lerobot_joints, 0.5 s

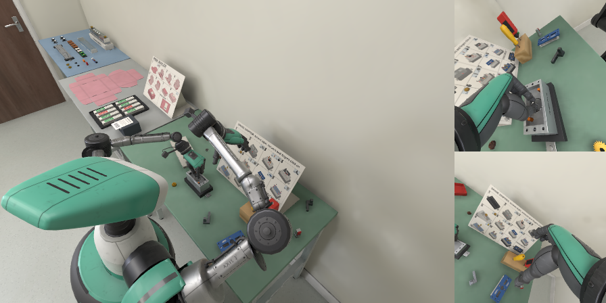R joints 123 19 -79 98 -97 99 -102, 429 39 415, 0 0 -100, 100 0 0, 96, tips 15 -12 123, 21 106 124, 4 106 125, -13 107 122, -28 104 102. L joints 47 77 -55 102 118 -59 -66, 427 279 79, 1 -11 -99, -27 96 -11, 0, tips 15 -34 124, 17 -53 126, 6 -45 63, -10 -43 56, -22 -42 51. Torso joints 300. Base. Camera 28 -443 1036, 45 55 -70, 77 -64 -1
{"right_j1.pos": 122.5, "right_j2.pos": 18.6, "right_j3.pos": -78.9, "right_j4.pos": 98.2, "right_j5.pos": -96.7, "right_j6.pos": 99.4, "right_j7.pos": -101.9, "right_grip.pos": 100, "right_thumb_x.pos": 14.9, "right_thumb_y.pos": -12.0, "right_thumb_z.pos": 123.1, "right_index_x.pos": 21.1, "right_index_y.pos": 105.6, "right_index_z.pos": 124.2, "right_middle_x.pos": 3.9, "right_middle_y.pos": 106.3, "right_middle_z.pos": 125.3, "right_ring_x.pos": -12.6, "right_ring_y.pos": 106.7, "right_ring_z.pos": 121.6, "right_little_x.pos": -28.2, "right_little_y.pos": 104.4, "right_little_z.pos": 102.2, "left_j1.pos": 46.9, "left_j2.pos": 77.4, "left_j3.pos": -55.1, "left_j4.pos": 101.9, "left_j5.pos": 118.4, "left_j6.pos": -58.6, "left_j7.pos": -66.0, "left_grip.pos": 0, "left_thumb_x.pos": 14.6, "left_thumb_y.pos": -33.9, "left_thumb_z.pos": 124.1, "left_index_x.pos": 16.6, "left_index_y.pos": -52.8, "left_index_z.pos": 125.9, "left_middle_x.pos": 6.4, "left_middle_y.pos": -45.1, "left_middle_z.pos": 62.9, "left_ring_x.pos": -10.0, "left_ring_y.pos": -42.9, "left_ring_z.pos": 55.9, "left_little_x.pos": -21.6, "left_little_y.pos": -41.5, "left_little_z.pos": 51.0, "t1.pos": 300.1, "forward.pos": 0.0, "left.pos": 0.0, "turn_left.pos": 0.0}

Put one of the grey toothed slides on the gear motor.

{"right_j1.pos": 122.5, "right_j2.pos": 18.6, "right_j3.pos": -78.9, "right_j4.pos": 98.2, "right_j5.pos": -96.7, "right_j6.pos": 99.4, "right_j7.pos": -101.9, "right_grip.pos": 100, "right_thumb_x.pos": 14.9, "right_thumb_y.pos": -12.0, "right_thumb_z.pos": 123.1, "right_index_x.pos": 21.1, "right_index_y.pos": 105.6, "right_index_z.pos": 124.3, "right_middle_x.pos": 3.9, "right_middle_y.pos": 106.3, "right_middle_z.pos": 125.3, "right_ring_x.pos": -12.6, "right_ring_y.pos": 106.7, "right_ring_z.pos": 121.6, "right_little_x.pos": -28.2, "right_little_y.pos": 104.3, "right_little_z.pos": 102.2, "left_j1.pos": 46.9, "left_j2.pos": 77.4, "left_j3.pos": -55.1, "left_j4.pos": 101.9, "left_j5.pos": 118.4, "left_j6.pos": -58.6, "left_j7.pos": -66.0, "left_grip.pos": 6, "left_thumb_x.pos": 14.8, "left_thumb_y.pos": -32.7, "left_thumb_z.pos": 124.2, "left_index_x.pos": 15.3, "left_index_y.pos": -61.4, "left_index_z.pos": 125.3, "left_middle_x.pos": 6.4, "left_middle_y.pos": -44.1, "left_middle_z.pos": 68.9, "left_ring_x.pos": -9.9, "left_ring_y.pos": -40.5, "left_ring_z.pos": 63.9, "left_little_x.pos": -21.4, "left_little_y.pos": -39.5, "left_little_z.pos": 56.8, "t1.pos": 300.1, "forward.pos": 0.0, "left.pos": 0.0, "turn_left.pos": 0.0}
